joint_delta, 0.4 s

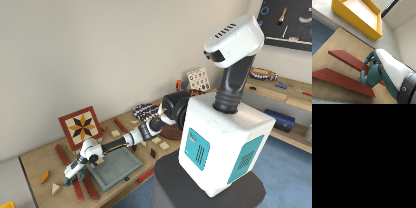R joints -5 37 88 43 -46 -10, 413 -446 51, 0 0 -100, 99 10 0, 14, tips 17 27 106, 17 67 108, 7 44 66, -10 40 59, -21 39 53. Torso joints 448. Base. Camera 381 241 884, -47 -74 -48, -86 50 7

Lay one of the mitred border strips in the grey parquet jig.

R363506615279527846486t500505498i501494498m500501497r499502498l500501499 B500500500
